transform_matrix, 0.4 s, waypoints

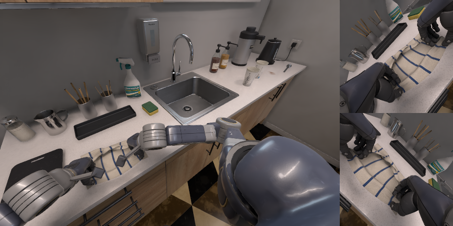R 422 -99 15, 0 0 -100, 98 22 0, 15, tips 15 30 125, 21 61 125, 4 59 125, -13 60 122, -28 61 109. L 428 83 15, 0 -1 -100, -96 26 0, 13, tips 15 -32 124, 21 -60 126, 4 -60 125, -13 -57 122, -27 -62 109. Base. Camera 102 -47 513, 62 -42 -66, -56 -83 0
right matrix: -0.216 0.976 -0.005 0.422 0.976 0.216 0.001 -0.099 0.002 -0.004 -1.000 0.015; gripper: 0.015; thumb: 0.015 0.030 0.125; index: 0.021 0.061 0.125; middle: 0.004 0.059 0.125; ring: -0.013 0.060 0.122; little: -0.028 0.061 0.109
left matrix: -0.264 -0.964 0.003 0.428 -0.964 0.264 -0.007 0.083 0.007 -0.005 -1.000 0.015; gripper: 0.013; thumb: 0.015 -0.032 0.124; index: 0.021 -0.060 0.126; middle: 0.004 -0.060 0.125; ring: -0.013 -0.057 0.122; little: -0.027 -0.062 0.109
base: 0.000 0.000 0.000

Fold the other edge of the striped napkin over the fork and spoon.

right matrix: -0.217 0.976 0.003 0.428 0.976 0.217 0.002 -0.099 0.001 0.004 -1.000 0.013; gripper: 0.000; thumb: 0.015 0.038 0.125; index: 0.021 0.054 0.125; middle: 0.004 0.051 0.125; ring: -0.013 0.052 0.122; little: -0.028 0.053 0.109
left matrix: -0.261 -0.965 -0.017 0.432 -0.965 0.261 0.002 0.084 0.002 0.017 -1.000 0.011; gripper: 0.000; thumb: 0.015 -0.037 0.124; index: 0.021 -0.050 0.126; middle: 0.004 -0.052 0.125; ring: -0.013 -0.047 0.122; little: -0.028 -0.053 0.109
base: -0.001 0.000 0.001
